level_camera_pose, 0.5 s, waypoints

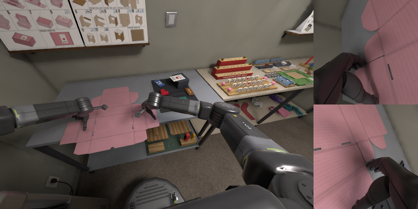R -44 562 444, 21 98 7, -63 8 77, 96, tips 15 -12 123, 21 106 124, 4 106 125, -13 107 122, -28 104 102. L -455 560 361, -31 89 -32, 59 -8 -80, 90, tips 15 6 124, 21 -99 126, 4 -99 125, -12 -100 122, -28 -100 105. Base. Head -12 44. Camera 1381, 1 73 68, 100 -1 0
R489640361521598507437508577096t500500500i500500500m500500500r500500500l500500500 L386640340469589468559492420090t500500500i500500500m500500500r500500500l500500500 B500500500 E500500

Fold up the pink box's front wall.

R485632350512598513437498577096i500499500 L391632342468591472544488411090i500501500
